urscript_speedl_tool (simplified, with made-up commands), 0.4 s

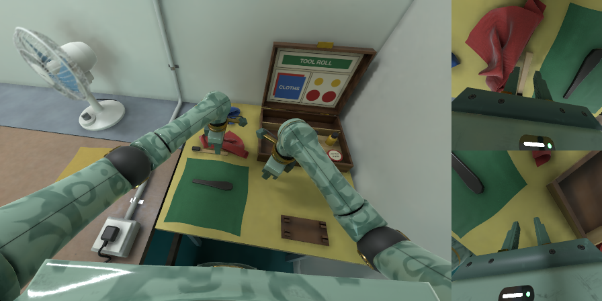R 145 536 295, -12 99 9, 55 -1 84, 30. L -27 557 413, 0 100 -1, -16 -1 -99, 30. Base. Head 3 54. Camera 1381, 0 81 58, 100 0 0

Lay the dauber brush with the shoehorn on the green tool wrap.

right: speedl(in_tool([0.027, 0.048, 0.012, 0.07, -0.17, -0.51]), a=5)
right: rq_move(185)
left: speedl(in_tool([-0.001, -0.001, 0.032, 0.00, 0.00, 0.00]), a=5)
left: rq_move(187)
set_base([0.000, 0.000, 0.000])
set_head([0.00, 0.00])
